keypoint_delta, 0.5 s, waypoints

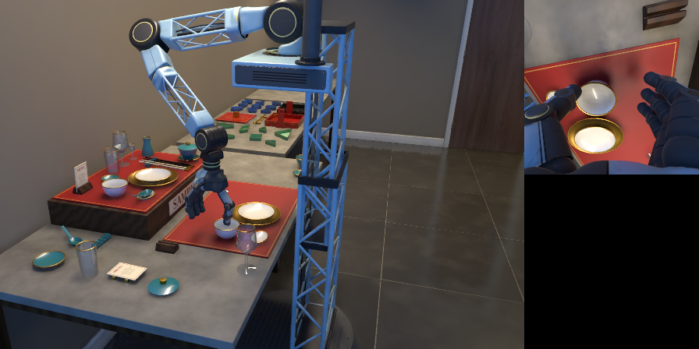R -164 723 1449, -2 100 1, -87 -2 49, 103, tips 0 -64 176, 30 61 178, 0 62 179, -30 61 178. Base. Camera 826, 1 37 93, 100 -2 0

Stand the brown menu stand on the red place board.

R357521428508500528493501468t500501499i500499500m500498500r500499500 B500500500
